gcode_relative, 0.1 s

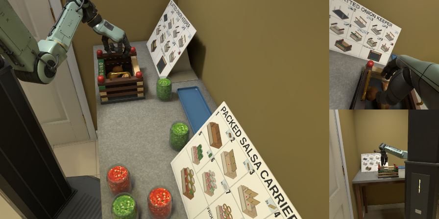R 81 516 151, -7 9 -99, 96 29 -4, 51, tips 19 21 149, 31 90 150, 8 91 150, -13 49 79. Base. Camera 674 -303 711, -28 68 -68, 91 40 2

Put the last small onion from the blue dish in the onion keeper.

G91 G1 X8.3 Y1.8 Z18.2 A-1.0 B-0.3 C0.0 S58.3
M100 (thumb) 0.0 -4.0 0.0
M100 (index) 0.0 3.0 0.0
M100 (middle) 0.0 4.0 0.0
